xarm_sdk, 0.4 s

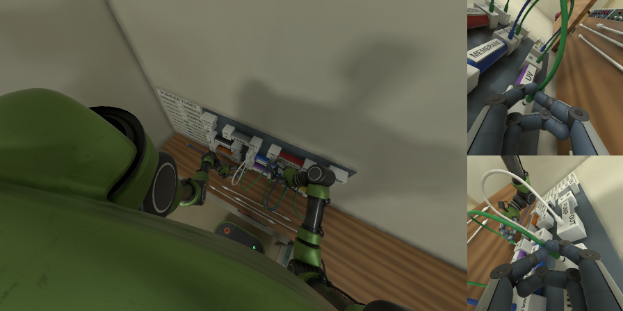R 461 39 1114, 31 86 -42, 59 18 79, 0, tips 0 -3 140, 12 9 143, -12 -22 98. L 457 171 874, 36 -92 -16, -52 -5 -85, 0, tips 0 -7 140, 12 -19 147, -12 18 99. Base. Camera 92 33 1795, 43 24 -87, 49 -87 0
right.set_servo_cartesian([460.8, 39.1, 1114.1, 117.9, -26.6, 147.0])
right.set_gripper_position(0)
right.move_thumb(0.0, -3.2, 139.9)
right.move_index(11.5, 8.5, 143.2)
right.move_middle(-11.5, -21.7, 97.7)
left.set_servo_cartesian([456.5, 171.3, 873.6, -100.7, -29.6, -153.3])
left.set_gripper_position(0)
left.move_thumb(0.0, -7.2, 140.1)
left.move_index(11.5, -19.3, 147.1)
left.move_middle(-11.5, 18.2, 98.9)
base.move(0.0, 0.0, 0.0)

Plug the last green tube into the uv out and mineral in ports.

right.set_servo_cartesian([466.7, 38.8, 1114.2, 117.9, -26.8, 147.0])
right.move_thumb(0.0, 5.5, 135.8)
right.move_index(11.5, -9.3, 133.1)
right.move_middle(-11.5, -21.8, 97.6)
left.set_servo_cartesian([463.3, 171.7, 873.8, -100.7, -29.5, -153.3])
left.move_thumb(0.0, -25.1, 127.9)
left.move_index(11.5, 11.6, 132.5)
left.move_middle(-11.5, 21.6, 97.7)
base.move(-0.1, 0.0, 0.0)
